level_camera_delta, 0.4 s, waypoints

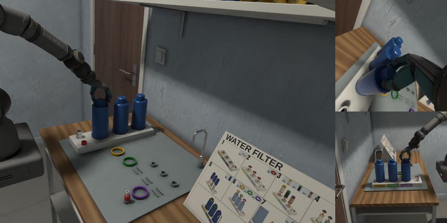R -255 389 945, -1 100 0, 88 1 47, 34, tips 12 17 104, 20 62 105, 5 64 105. Base. Camera 608, 5 39 92, 99 -12 0

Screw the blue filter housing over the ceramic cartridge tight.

R502500500499604500485t504532489i498484496m500481494 B500500500
